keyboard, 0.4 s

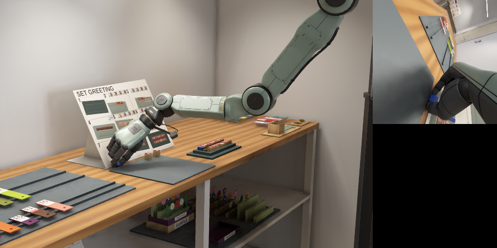R -233 550 1980, -45 84 30, -58 -2 -81, 9, tips 19 37 148, 21 77 150, 8 53 90, -13 49 80. Base. Camera 1419, 0 20 98, 100 -1 0

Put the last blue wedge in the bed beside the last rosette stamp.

> x9 thumb 1 3 -1 index 1 -4 -1 middle 0 -1 -4 ring 0 0 -4
